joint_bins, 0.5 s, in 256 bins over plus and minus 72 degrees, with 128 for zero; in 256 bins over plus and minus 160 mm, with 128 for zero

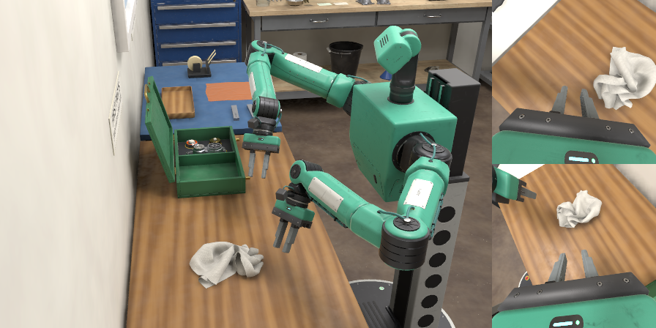R joints 111 35 -102 120 -90 49 25, 510 11 193, 25 51 -83, 90 -44 0, 30. L joints 94 57 -93 132 -117 100 99, 504 295 121, 39 31 -87, 47 -88 -10, 27. Torso joints 578. Base. Camera 848 1507 1064, -17 -86 -48, -98 20 -1

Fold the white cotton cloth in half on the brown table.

128 127 128 128 128 128 129 70 128 129 128 128 128 127 127 62 128 145 27 132
